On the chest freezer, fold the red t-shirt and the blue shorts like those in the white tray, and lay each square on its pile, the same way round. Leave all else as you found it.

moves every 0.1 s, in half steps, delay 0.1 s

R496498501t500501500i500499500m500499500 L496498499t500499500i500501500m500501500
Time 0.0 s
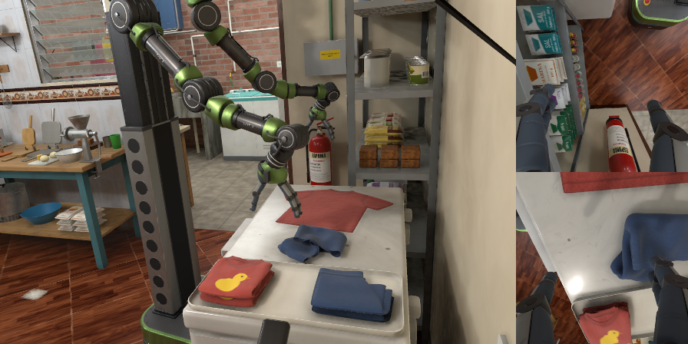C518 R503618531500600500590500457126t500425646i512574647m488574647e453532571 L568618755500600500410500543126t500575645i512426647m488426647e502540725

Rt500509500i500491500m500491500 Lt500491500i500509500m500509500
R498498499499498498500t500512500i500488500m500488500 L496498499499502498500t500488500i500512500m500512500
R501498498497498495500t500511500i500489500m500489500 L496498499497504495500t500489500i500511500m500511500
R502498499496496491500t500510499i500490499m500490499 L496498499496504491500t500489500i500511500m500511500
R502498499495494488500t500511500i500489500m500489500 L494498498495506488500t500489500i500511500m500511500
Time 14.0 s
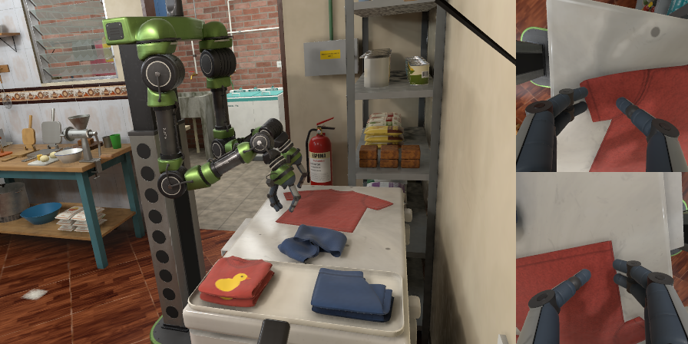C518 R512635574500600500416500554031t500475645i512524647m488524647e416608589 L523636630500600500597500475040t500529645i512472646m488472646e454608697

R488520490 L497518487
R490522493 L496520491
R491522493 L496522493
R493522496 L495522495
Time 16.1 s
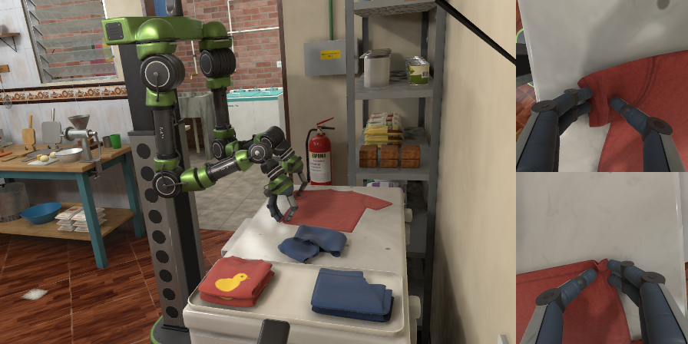C518 R511642570501600500417501556014t500484645i512515647m488515647e412608590 L524642626500600500595500470025t500521645i512479646m488478646e454608696

R503504497t500504501i500494500m500494500 L504506499t500496501m500503501
R503504497t500504501i500494500m500494500 L506506500t500496501i500504501m500503501
R503504497t500504501i500494500m500494500 L506506500t500495500i500505500m500504500
R503506497t500505500i500494500m500494500 L506506500t500494500i500505500m500505500
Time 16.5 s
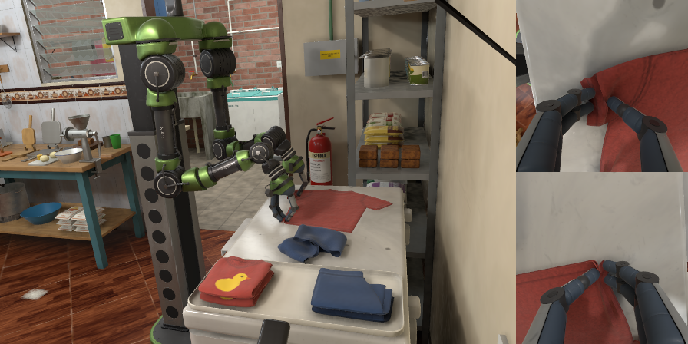C518 R512642570501600500417501556004t500488646i512509647m488509647e414608590 L525642626500600500595500470016t500516646i512483647m488482646e455608695

R502506499t500505500i500494500m500493500 L504506499t500494500i500505500
Rt500501500i500493499m500493499 L504506499t500495500i500505500m500504500
Rt500506498i500493497m500493497 Lt500495500i500505500m500504500
Rt500517491i500485492m500485492 L502506501t500495500i500505500m500504500
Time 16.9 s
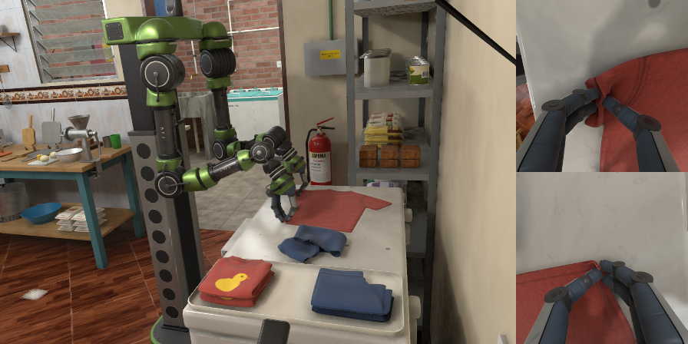C518 R512642569501600500417500556000t500491646i512505648m488505648e414608590 L526642625500600500595500470005t500509646i512488646m488487646e455608694

Rt500526485i500479488m500478488 Lt500495500i500505500m500504500
Rt500528483i500477487m500477487 Lt500495500i500505500m500504500
Rt500527484 Lt500500499i500505500m500505500
Lt500500499i500501499
Li500501499m500506500
Lm500506500
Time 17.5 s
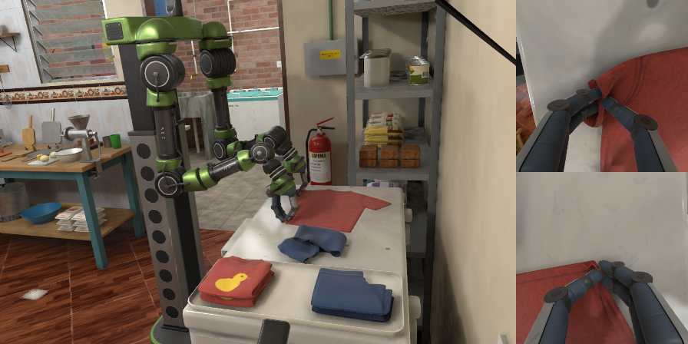C518 R512642569501600500417500556000t500492645i512504647m488503647e415608590 L526642625500600500595500470000t500508646i512492647m488490647e456608694

Lt500495497i500505498m500504498
Lt500484492i500513494m500511494
Lt500476486i500520491m500517491
Lt500474484i500521489m500519490
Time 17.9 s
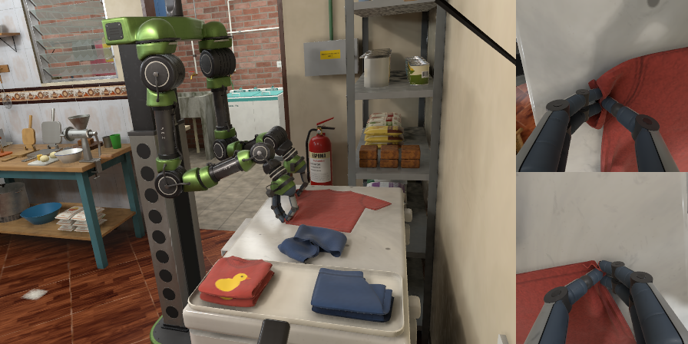C518 R512642569500600500417500556000t500492645i512504647m488503647e415608590 L526642625500600500595500470000t500507645i512493646m488493646e456608694

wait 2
Li500520490
R498504499 L499502502
R498502499499500502500 L499498502
R498496499 L499490502
R500492500501500504500 L502480501501500502500
R501484498503500505500 L505468497503500503500
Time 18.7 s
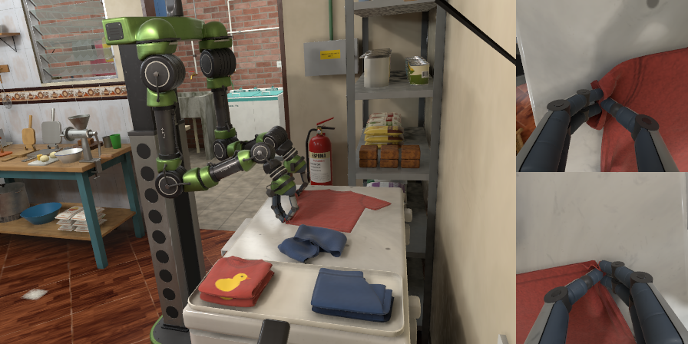C518 R512642569500600500417500556000t500493645i512504647m488503647e415608590 L527642625500600500595500470000t500506644i512494646m488493646e456608694

R502480499503500505500 L508460494503500505500
R502478499502500507500 L510458494503500505500
R502482499504500507500 L512458493503500505500
R505484497504500509500 L514462494504500507500
